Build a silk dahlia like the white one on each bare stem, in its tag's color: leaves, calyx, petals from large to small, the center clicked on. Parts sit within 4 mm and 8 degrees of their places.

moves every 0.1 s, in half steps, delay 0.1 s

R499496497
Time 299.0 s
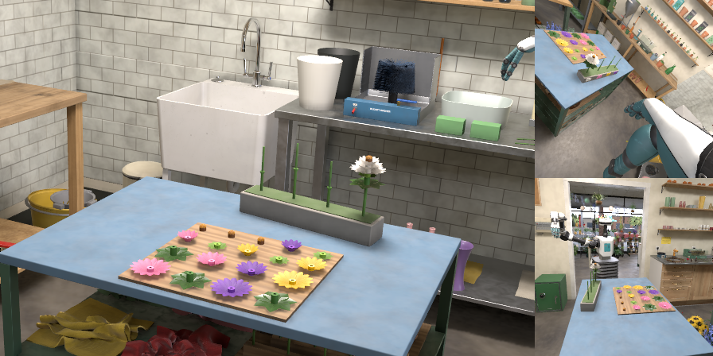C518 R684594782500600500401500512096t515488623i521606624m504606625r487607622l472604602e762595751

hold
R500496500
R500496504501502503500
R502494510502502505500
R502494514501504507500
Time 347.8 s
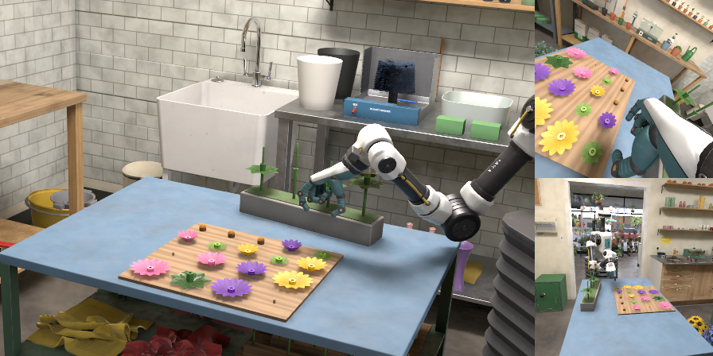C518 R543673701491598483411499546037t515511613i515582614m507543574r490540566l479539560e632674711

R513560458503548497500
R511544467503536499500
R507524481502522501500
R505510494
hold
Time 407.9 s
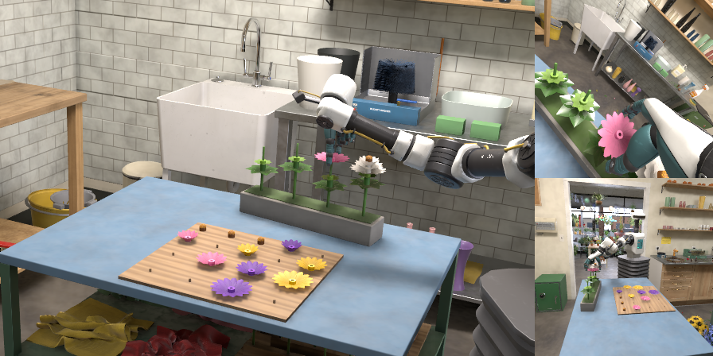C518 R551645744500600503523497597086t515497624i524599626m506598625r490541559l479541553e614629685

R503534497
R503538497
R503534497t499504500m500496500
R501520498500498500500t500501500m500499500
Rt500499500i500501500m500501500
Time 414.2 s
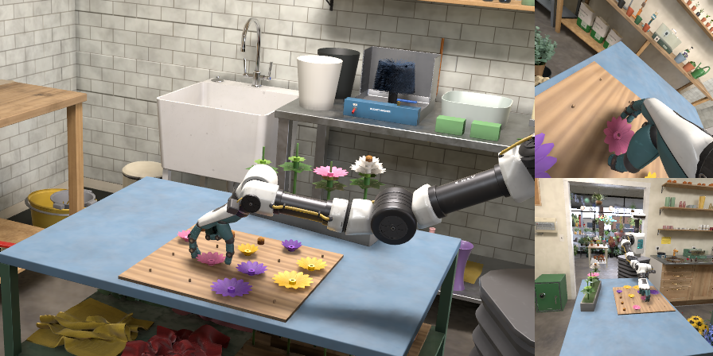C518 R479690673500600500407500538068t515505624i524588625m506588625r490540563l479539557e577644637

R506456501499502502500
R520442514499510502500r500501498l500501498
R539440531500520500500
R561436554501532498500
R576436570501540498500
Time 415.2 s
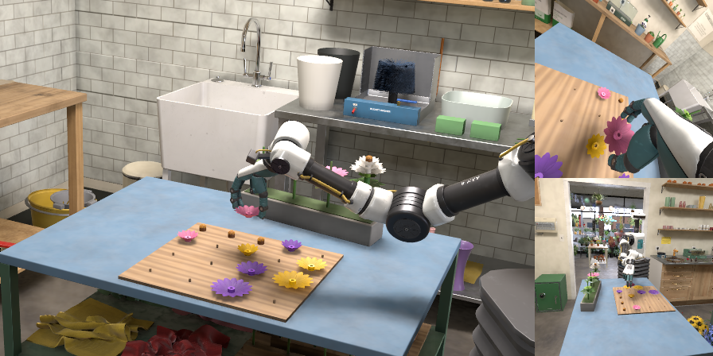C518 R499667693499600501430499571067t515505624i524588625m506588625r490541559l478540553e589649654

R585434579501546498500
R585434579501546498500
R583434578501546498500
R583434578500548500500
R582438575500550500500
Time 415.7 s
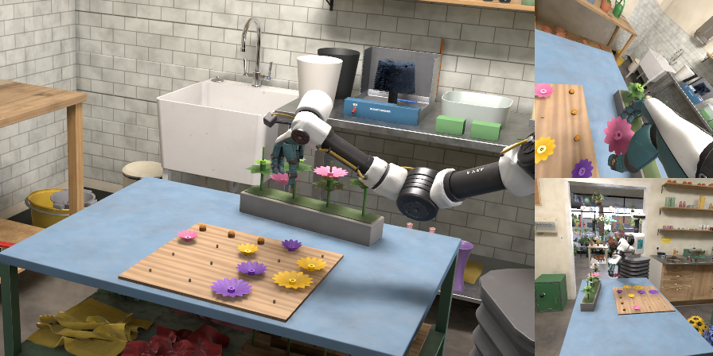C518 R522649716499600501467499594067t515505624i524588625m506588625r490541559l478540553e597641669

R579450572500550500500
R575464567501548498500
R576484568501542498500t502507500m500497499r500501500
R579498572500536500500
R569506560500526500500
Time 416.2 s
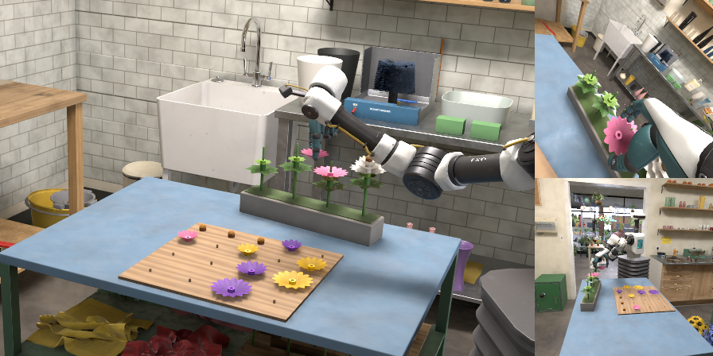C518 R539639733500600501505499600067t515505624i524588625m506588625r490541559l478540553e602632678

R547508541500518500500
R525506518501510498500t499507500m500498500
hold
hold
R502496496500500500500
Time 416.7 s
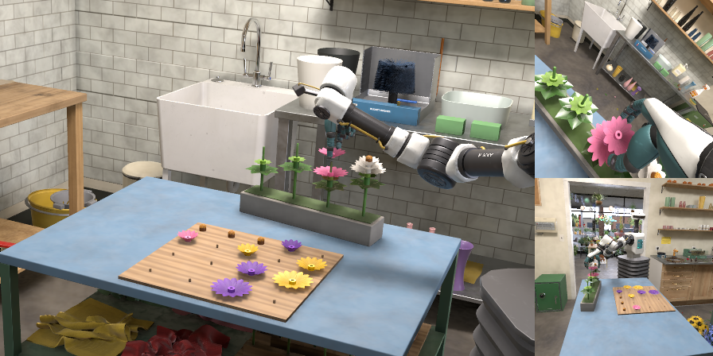C518 R551642745500600501523499597067t516505624i524588625m506588625r490541559l478540553e610628684

hold
R503498497
R503504495
R503508495
R504512495
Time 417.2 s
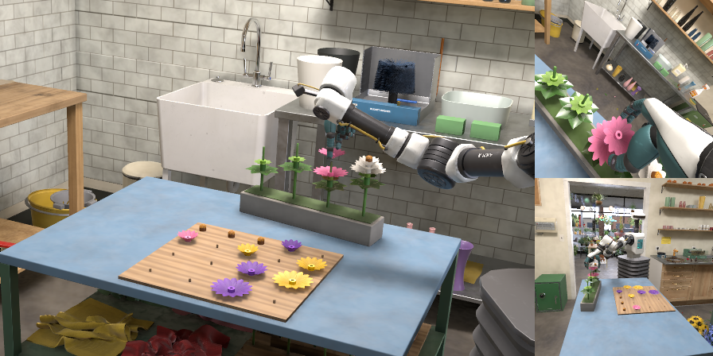C518 R551642744500600501523499597067t515505624i524588625m506588625r490541559l478540553e610628684

R503514497
R503516497
R502524496
R502534496
R502532496t500503500i500498500m500499500
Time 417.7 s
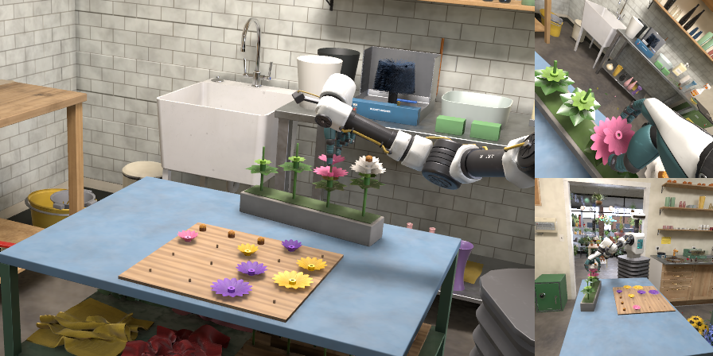C518 R551646744500600501523499597067t515505624i524588625m506588625r490541559l478540553e613629685

R502516496500498500500t501500500i500499500m500499500
Rt500498500i500502500m500502500
R503496497t500496500i500504500m500505500
Rt500493500i500508500m500508500r500500502l500500501
Ri500506500m500505500r500499504l500500502
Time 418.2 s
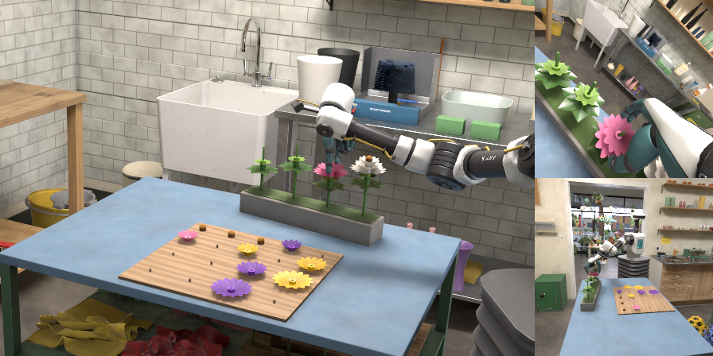C518 R551652744500600501522499597070t515504624i524589625m506589625r490541559l478540553e616630686

Rt500497500r500499505
R502494496i499500500r500499504l500500502
R502484496
R503472497t500501500r500500502l500500502
R503456497
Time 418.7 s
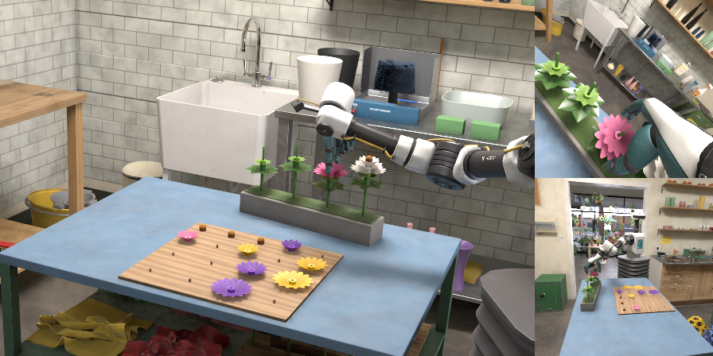C518 R551651744500600501522499597082t515498624i524595625m506595625r490540564l478540556e615630685

R502448492500498500500t500496500i500505500m500505500l500500502
R485456466500486500500t500492500i500505501m500509501l501499502
R467474438500474500500i500505501
R451494411500464500500i500503500m500504500l501499501
R442508396500458500500
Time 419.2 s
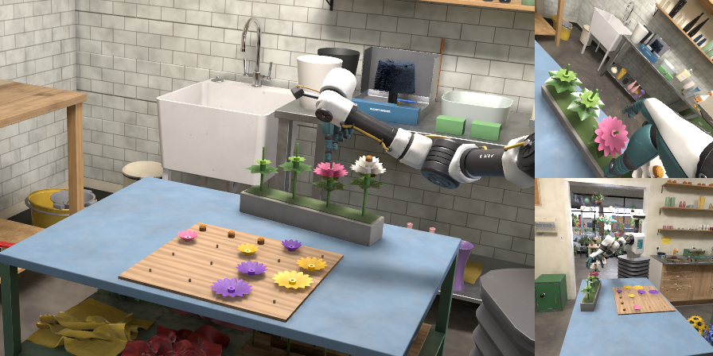C518 R548642739500600501514499599096t515491624i523601626m506603626r490540566l479540559e612629685

R442518392500458500500
R443526394499458502500
R445532400499454502500i500501500
R446538402500448500500
R445542400500446500500
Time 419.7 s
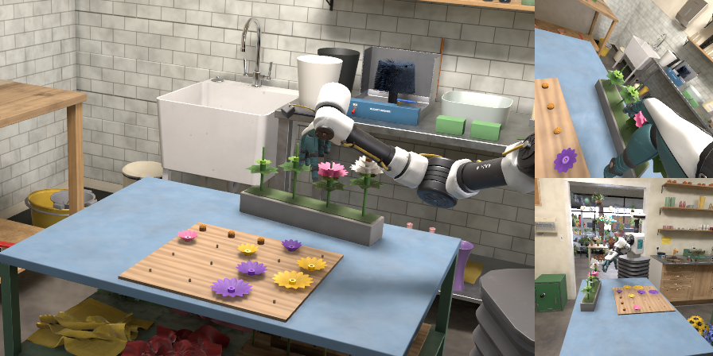C518 R534647713500600501476499597096t515490624i524603625m506603625r490540566l479539559e609640678

R444546397500448500500
R443546394499450502500
R444548393499450502500
R444546393500450500500
R443546394500450500500
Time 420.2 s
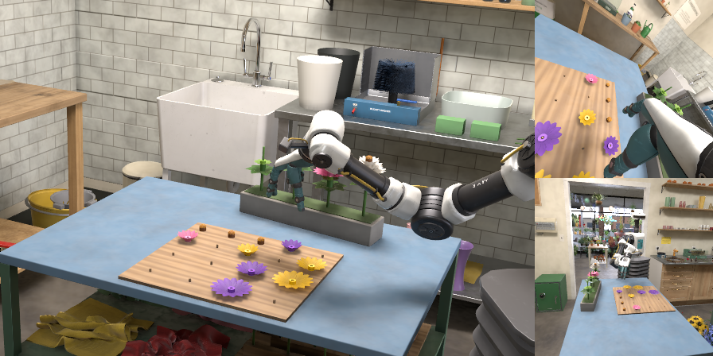C518 R521658690499600501440499580096t515490624i523602626m506603625r490540566l479539559e604654663

R443546394500450500500
R444548397499452502500
R445546395499452502500
R445546395499450502500
R447544399500452500500
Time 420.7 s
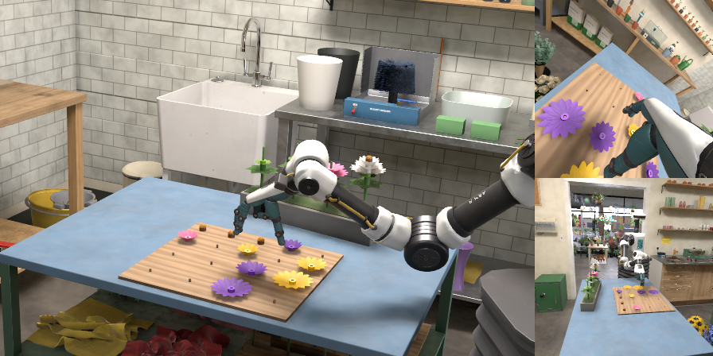C518 R506671664499600501412499547096t515490624i523602626m506603625r490540566l479539559e597663643

R449542404500454500500
R460532424500464500500
R473520448499476502500
R488508473499488502500
hold
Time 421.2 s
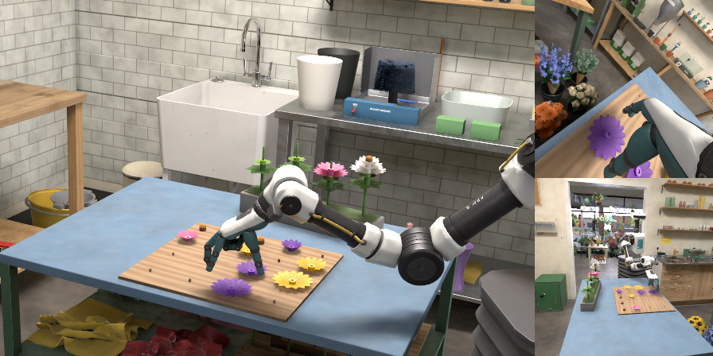C518 R493682640500600500400500510096t515490624i523602626m506603625r490540566l479539559e591663628

hold
R503498499
hold
R502504496
R502516496
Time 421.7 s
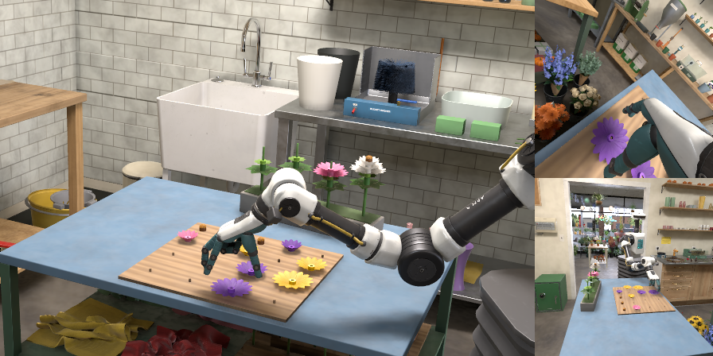C518 R493683639499600500400499508096t515490624i523602626m506603625r490540566l479539559e591663628

R503526497
R503528499
R503524499
R503522499
R503514499t500506501i500490500m500489500
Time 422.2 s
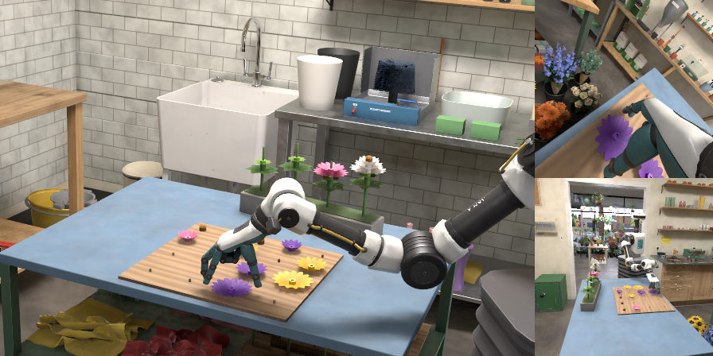C518 R493689639499600500400499508096t515490624i523602626m506603625r490540566l479539559e592665627

R501504498500498500500
Rt500505500m500495500
R503496497500500500500t500499500i500503500
Rt500505501i500501500m500498500r500500499l500500499
Rt500506502i500499501r500500497l500500497
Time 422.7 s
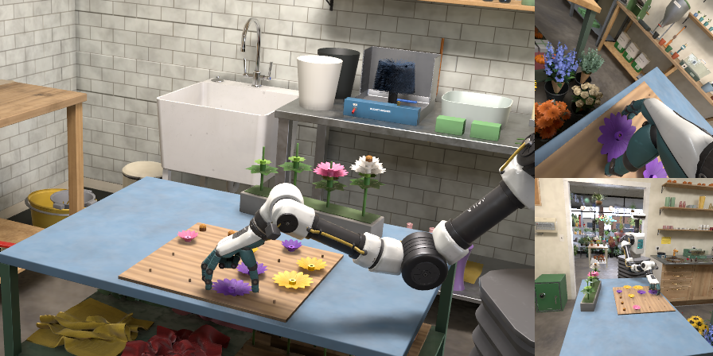C518 R492691639499600500400499507088t515494624i524597625m506597625r490540566l479539559e593665627

hold
Rt500504501m500496500r500500497
Ri500497500r500500497l500501498
R503494499l500501498
R503476499i500498500r499501498l500501498
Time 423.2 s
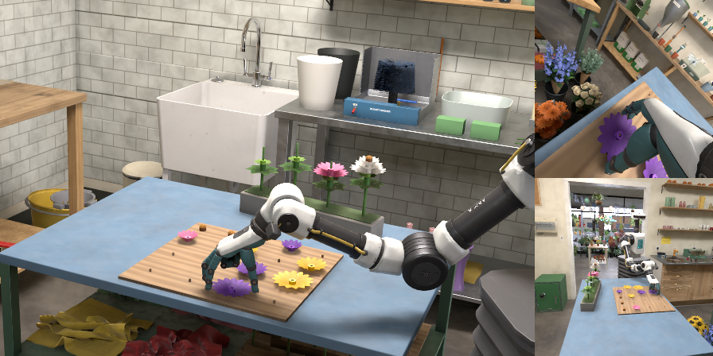C518 R493691639499600500400499507086t515496625i524597626m506597625r491540562l479539556e593665627

R503456503r499501498
R505436528500502500500
R508430559
R510428588500502500500
R512434603500502500500
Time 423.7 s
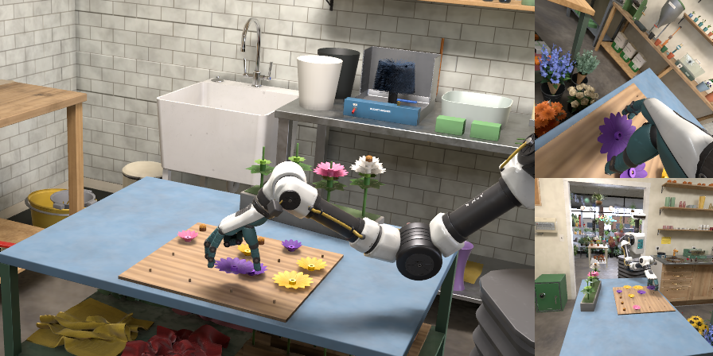C518 R493679647499600500400499508086t515495625i524597625m506597625r490541560l478541554e591662632

R512434609500504500500
R512432607500504500500
R512432607500504500500
R514432608502504501500
R513432610
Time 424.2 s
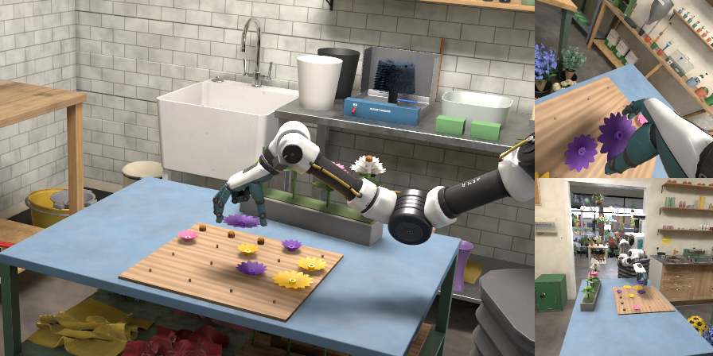C518 R495664674500600500401500511086t515495625i524597625m506597625r490541560l478540554e590650652

R513432610500504500500
R512434609500504500500
R512434607
R511434604502502501500
R512436598502504501500
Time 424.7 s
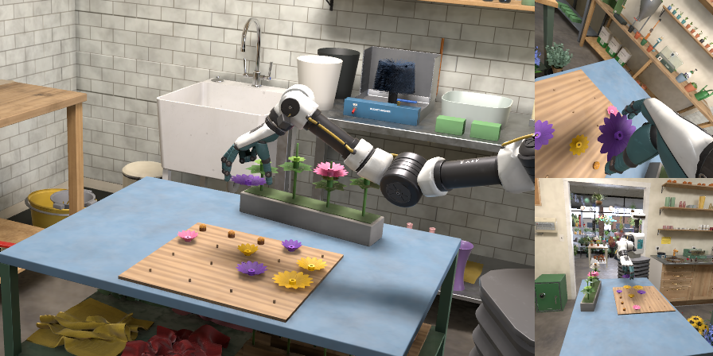C518 R498648703500600500401500514086t515495625i524597625m506597625r490541560l478540554e586633664

R512450574
R510464551502502501500
R505482522
hold
R504496495
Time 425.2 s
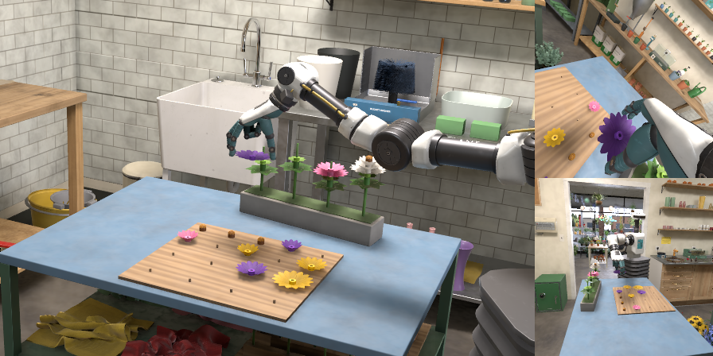C518 R499639718499600500401500515086t515495625i524597625m506597625r490541560l478540554e580613664

hold
hold
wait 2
R505498494
hold
R507496494
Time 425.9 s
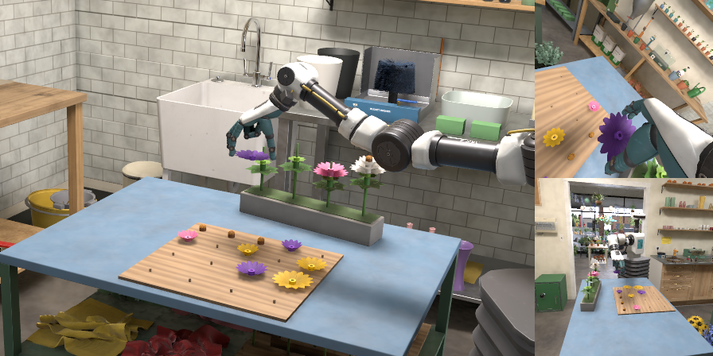C518 R499639718499600500401499516086t515495625i524597625m506597625r490541560l478540554e580614664

R506494496
hold
hold
B499499500
B498497501
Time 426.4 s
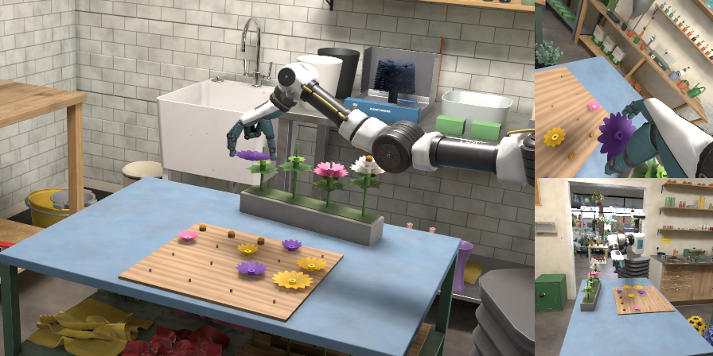C518 R499639717499600500401499516086t515495625i524597625m506597625r490541560l478540554e581614665

B496493503
B493489504
B490486505
B488483507
B486479508
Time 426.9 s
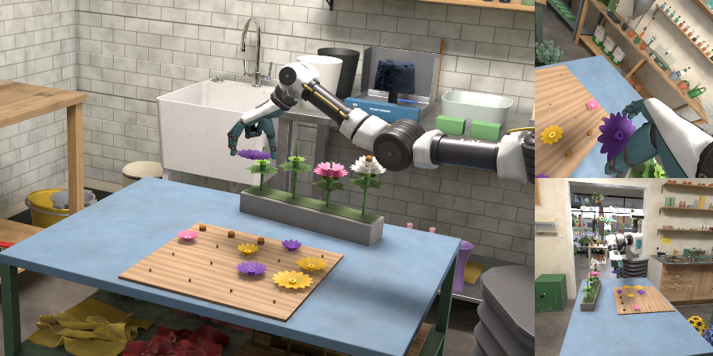C518 R500639720499600500401499515086t515495625i524597625m506597625r490541560l478540554e582614668

B483476509
B482473510
B480471512
B479468513
B477466513
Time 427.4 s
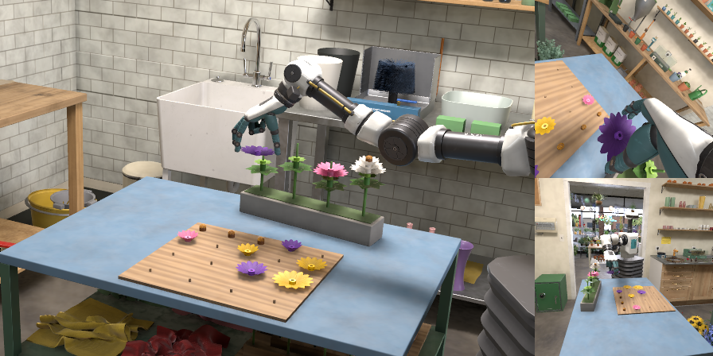C518 R502639729499600500401499511086t515495625i524597625m506597625r490541560l478540554e586614679

B476464513
B475463514
B475462515
B474461515
B474461515
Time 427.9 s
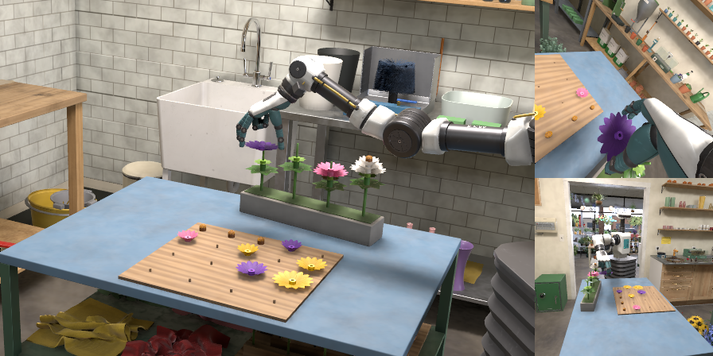C518 R505639742499600500400499505086t515495625i524597625m506597625r490541560l478540554e590614696

B474462515
B475462515
B475462514
B476463514
B477466514
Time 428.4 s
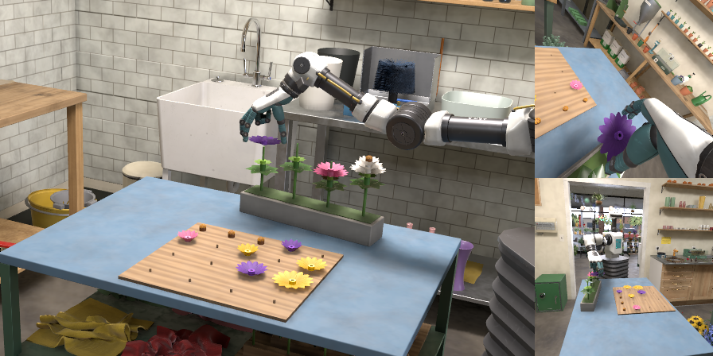C518 R506639755499600500400499500086t515495625i524597625m506597625r490541560l478540554e595614714

B478467513
B479469512
B481472511
B482474510
B485478508
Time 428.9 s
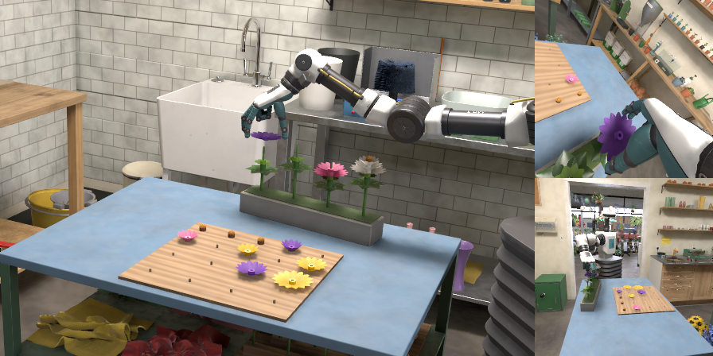C518 R507639765499600500400499496086t515495625i524597625m506597625r490541560l478540554e597614729

B487481507
B489484506
B491487505
B494491504
B496495502
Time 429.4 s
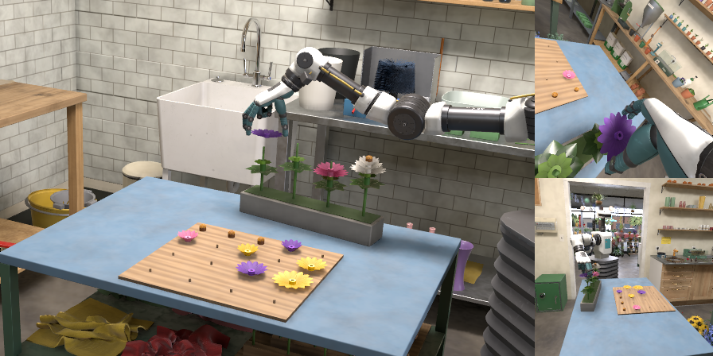C518 R508639772499600500400499493086t515495625i524597625m506597625r490541560l478540554e599615738

hold
hold
hold
hold
hold
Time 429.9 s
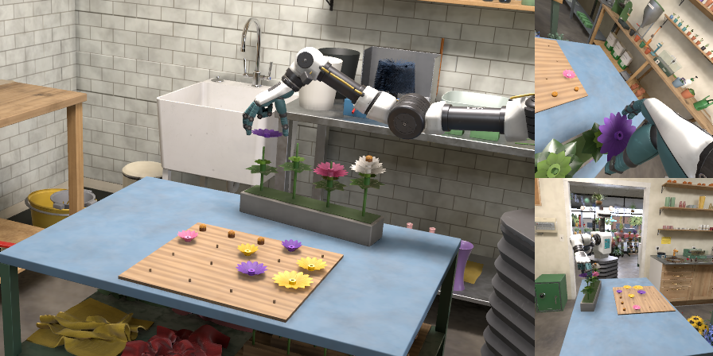C518 R508639772499600500400499493086t515495625i524597625m506597625r490541560l478540554e599615739

hold
hold
hold
R502504492503500499500
R497512488503500497500
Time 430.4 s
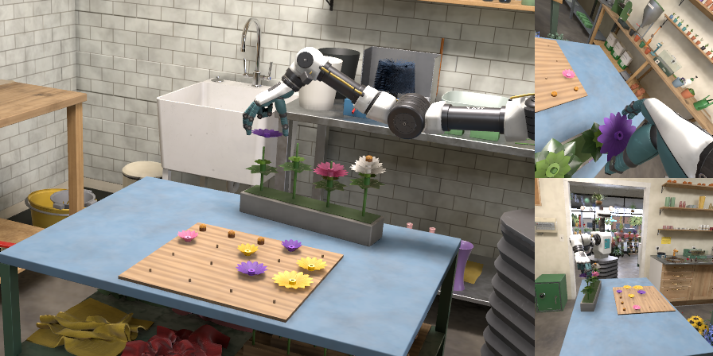C518 R508639773499600500400499493086t515495625i524597625m506597625r490541560l478540554e599614739

R496518485504500495500
R499514488504500495500
R502508492
hold
hold
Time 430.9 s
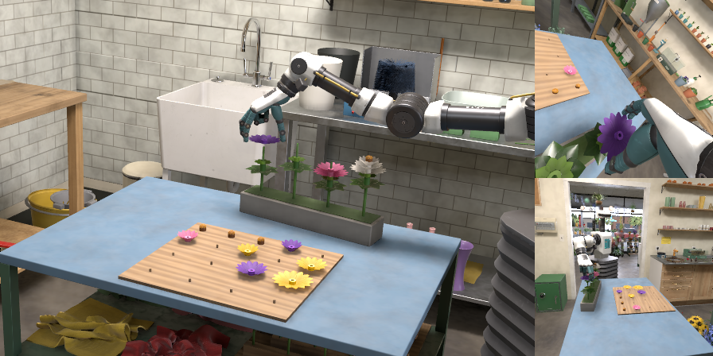C518 R506643770502600503400503493086t515495625i524597625m506597625r490541560l478540554e597613736

hold
R506500496
R506504496
R505506498
R505506498
R505506498
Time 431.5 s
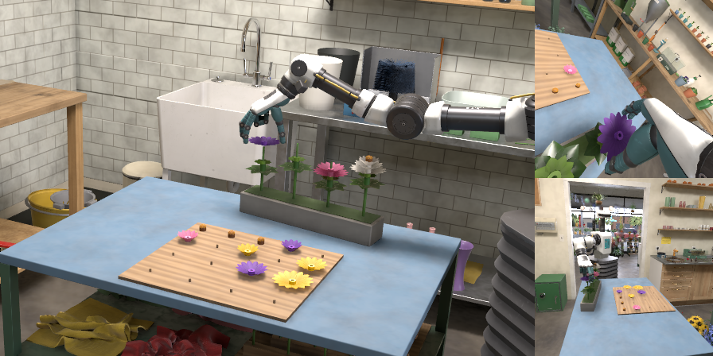C518 R506645771502600503400503493086t515495625i524597625m506597625r490541560l478540554e597614736

R506506496
hold
hold
hold
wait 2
R505508498
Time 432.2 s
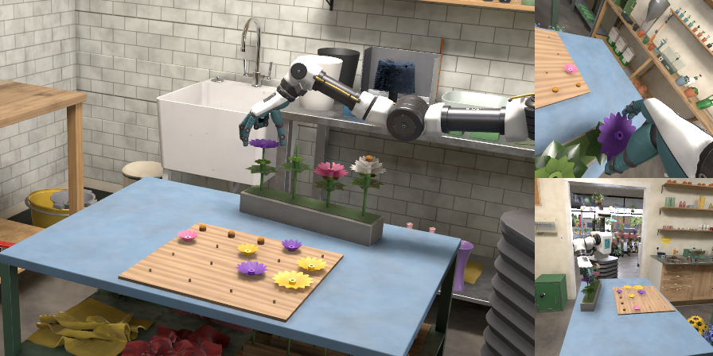C518 R506646770502600503400503493086t515495625i524597625m506597625r490541560l478540554e598615736

R505520498
R507528499
R505528498
R505526498
R506522496t500503500m500497500
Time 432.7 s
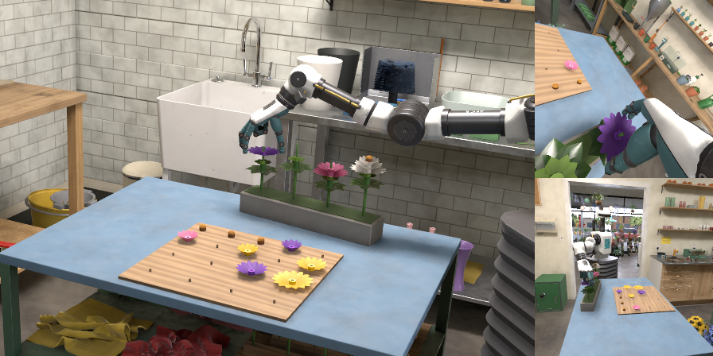C518 R506652771502600503400503493086t515495625i524597625m506597625r490541560l478540554e599618737

R506512496t500501500i500499500m500499500
R506502496500498500500t500499500i500501500m500501500
Rt500497500i500504500m500504500
Rt500497499i500505500m500504500
Ri500505500m500506500r500500501l500500501
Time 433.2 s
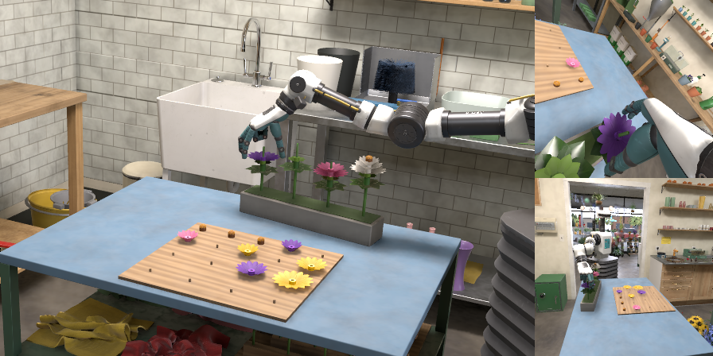C518 R506655771503600503400503492092t515493624i524600625m506599625r490541560l478540554e599620737

R505496498r500500502l500499502
Rr500500503l501498503
Rt500499500r500501503l501499504
Rr500500503l501499503
R506486496
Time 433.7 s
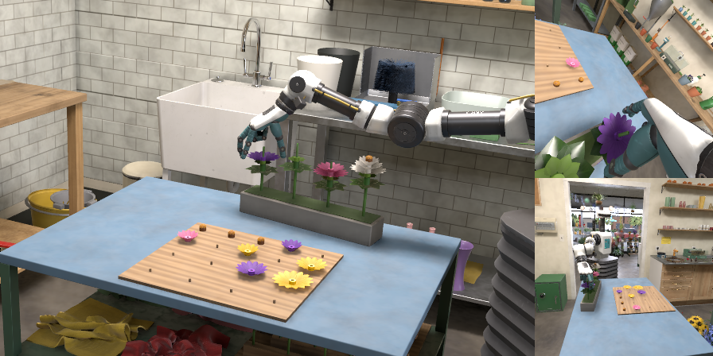C518 R506655771503600503400503492096t515491624i524602626m506604625r490541563l479539558e599619737

R506470496r500500502l500500501
R506448496r500500502
R508430497r500499501
R506428477t500506501i500498500m500495500r500499501
R505442441500498500500
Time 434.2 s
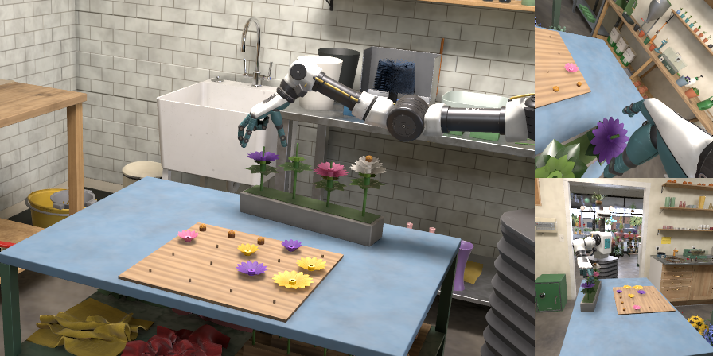C518 R506645770502600503400503492096t515491624i524602626m506604625r490540566l478539559e598615736

R502464404500496500500t500505500m500495500
R500478381499494502500t500503499m500495500
R499488372
R499498368499496502500t500501500i500507498m500499500
R500512370498494499500t500506501i500504499m500497500r500500499l500500499
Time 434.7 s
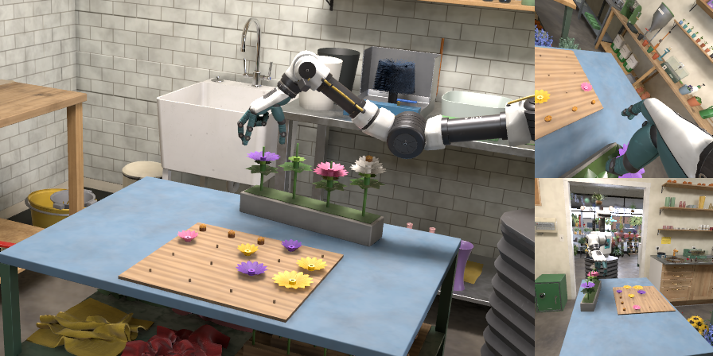C518 R505638745501600503401502489083t515498624i523596627m506596625r490540566l479539559e597624729

R499528372498494499500t500501500i500504498m500499500r500501500l501500500
R498542380497494501500i501501499r500501500
R498556385i501502499r500500501l500500501
R500564390499494502500
R500568390i500504498
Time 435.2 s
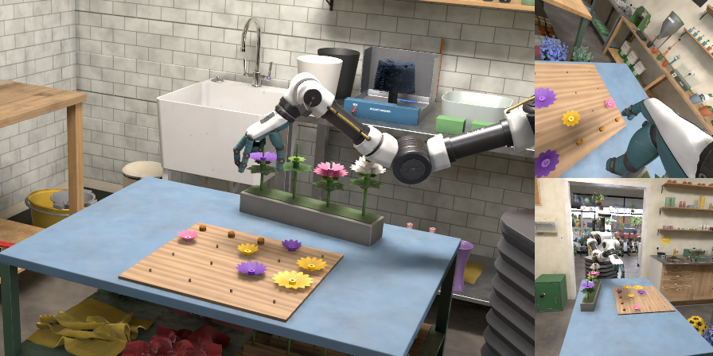C518 R505647717501600502401501485080t515499624i523595627m506594625r490541566l479539559e598636714

R498568389499494502500i500504498
R498566389497494501500t500502501i500507498m500499500r500500499
R500566390t500506501i500506498m500497500r500500497l501501498
R500566390499496502500t500499500i500503498m500501500r500500499l501500500
R499566392499496502500i500502499r500500501
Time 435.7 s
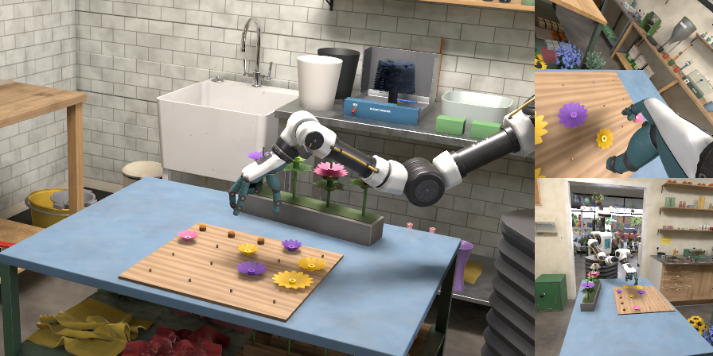C518 R504665689500600501402500481080t515501625i523598627m506594625r490540566l478539559e602645697

R497564395499494502500
R500554410i501504498
R500538432499496502500i501504498
R501520459t500501500i501506498
R502508481t500505501m500497500r500500499l500500499
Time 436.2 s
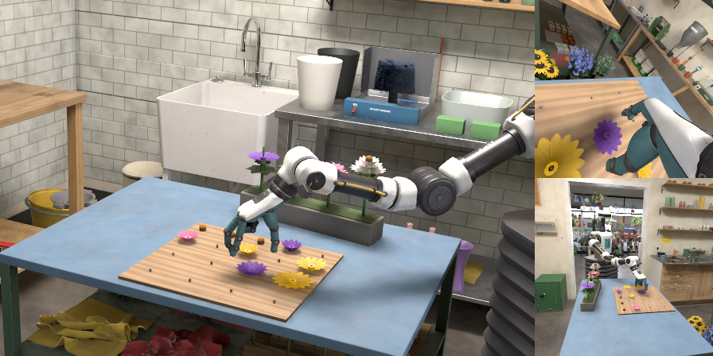C518 R503681664499600500403499477082t515499624i523595627m506595625r490540566l479539560e605645682

Rt500506501r500500497l500500497
Ri500504499
Rt500503500r500500497l501500497
Rr500500497l501501497
Rt500494499i500499499m500502500r500500502l500500502
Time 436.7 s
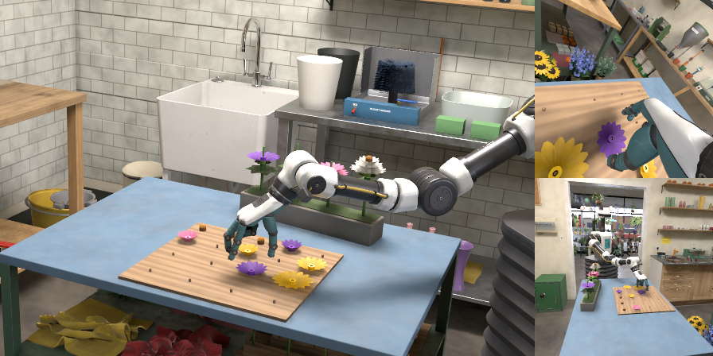C518 R503682663499600500403499476076t515505625i524599627m506592625r490540563l479539556e605645681

R502494501i500493499r500501503l500500502
R501494503i500493499
Ri500499498r500500502l500500502
hold
hold
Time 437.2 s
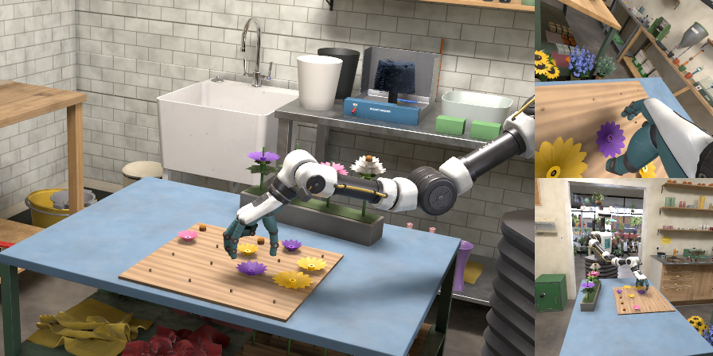C518 R503682663499600500403499476080t515499624i523593626m506594625r490540566l479539559e605645681

R502510496
R502522496
R503530497
R503526499
R504524500
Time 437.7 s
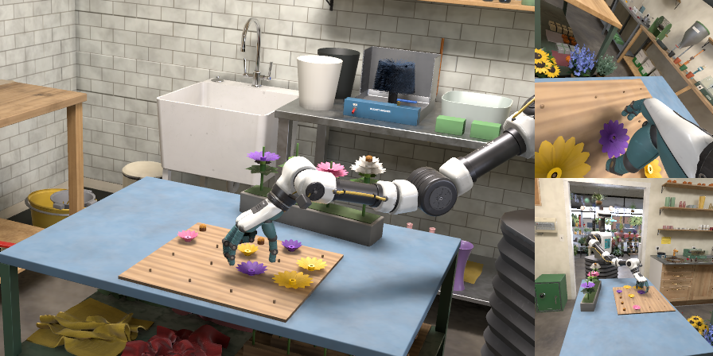C518 R502686663499600500403499476081t515499624i523594625m506594625r490540566l479539560e605645681

R503516499t500507500i500494500m500494500
R503510499t500503500i500499500m500499500
R503500499500498500500t500507500i500497500m500497500r500500498l500500498
R503496499500500500500t500506500i500495500m501495500r499500500l501500500
Ri500495500
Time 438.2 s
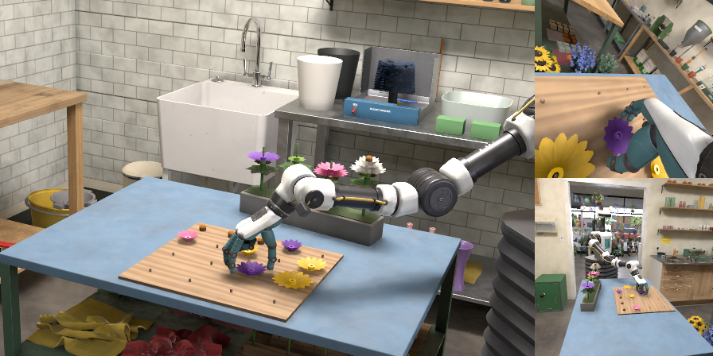C518 R503690663499600500403499476072t515504624i523591625m506591625r490540565l479539559e605645681

Rt499500500i500495500m500495500r500500501l500500501
Rt500503500i500499500m500499500
Rt500508500i500497500m500498500r500500498l500500498
Ri500499500r500500497
Rt501509500i500497500l501500497
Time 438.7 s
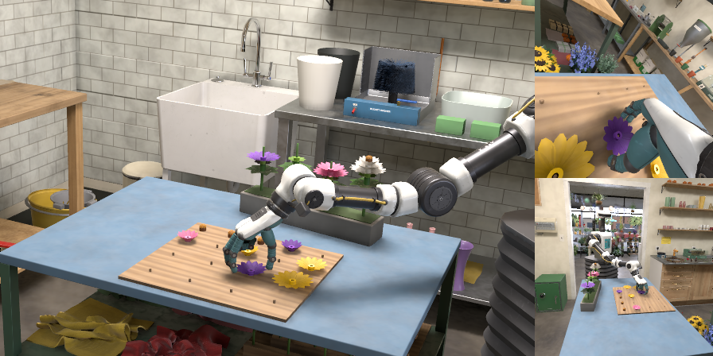C518 R502690663499600500403499476068t515505624i524588625m506588625r490540565l479539558e605645681

R503484499r500500497
R503466499m500497499r500500497l501501498
R504444515500502500500t501507500l500501498
R507430543500504500500
R508422574500506500500m500497500r500501498l500501498
